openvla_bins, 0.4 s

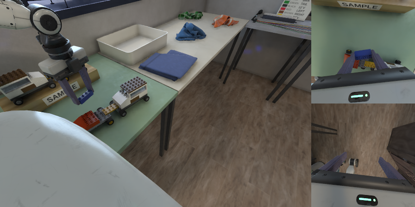R 497 38 178, 0 69 73, 77 46 -44, 128. L -279 -32 533, 0 69 73, 42 -66 62, 63. Base. Head 37 46. Camera 463, 0 -69 -73

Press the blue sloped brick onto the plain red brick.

128 128 128 128 128 128 255 142 149 112 127 48 45 103 128 128 128 128 128
